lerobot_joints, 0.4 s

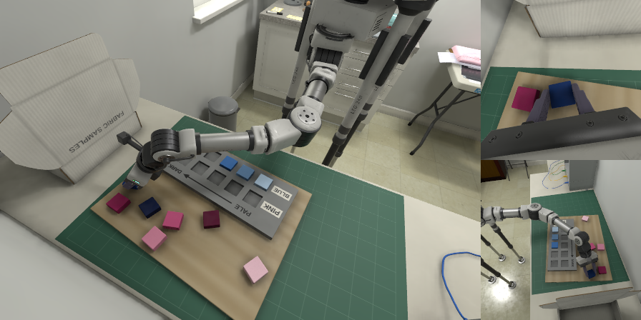R joints -27 83 81 61 84 58 26, 975 -159 39, 36 -52 -77, -82 -57 0, 43. Torso joints 610. Base. Camera 1041 312 587, -49 -42 -76, -69 72 6
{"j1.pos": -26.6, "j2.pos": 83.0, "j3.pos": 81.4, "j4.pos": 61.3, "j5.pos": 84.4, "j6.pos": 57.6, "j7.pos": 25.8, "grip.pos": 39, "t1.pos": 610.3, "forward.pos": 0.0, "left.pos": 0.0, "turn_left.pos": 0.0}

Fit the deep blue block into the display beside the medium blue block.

{"j1.pos": -34.2, "j2.pos": 87.7, "j3.pos": 84.3, "j4.pos": 77.3, "j5.pos": 90.9, "j6.pos": 55.7, "j7.pos": 4.6, "grip.pos": 30, "t1.pos": 610.3, "forward.pos": -0.1, "left.pos": 0.1, "turn_left.pos": 0.0}
